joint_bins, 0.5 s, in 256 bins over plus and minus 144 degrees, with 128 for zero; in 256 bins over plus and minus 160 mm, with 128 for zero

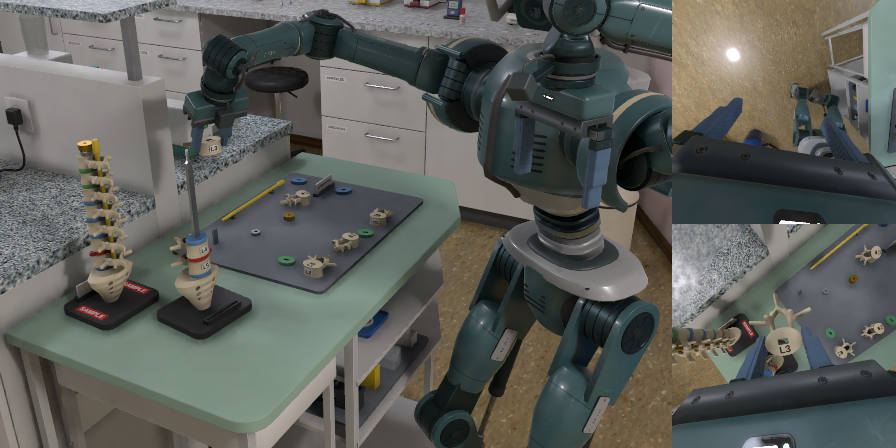R joints 111 50 -104 86 -102 105 113, 521 -398 1116, 6 -46 -88, -99 -13 0, 47. L joints -2 124 32 107 -47 103 -147, 322 334 1262, 0 0 -100, 0 -100 0, 110. Torso joints 429. Base. Camera 954 999 1639, -40 -80 -44, -89 46 -2

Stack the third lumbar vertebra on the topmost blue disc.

128 114 131 109 128 124 110 104 128 128 128 128 128 128 128 255 128 128 128 128
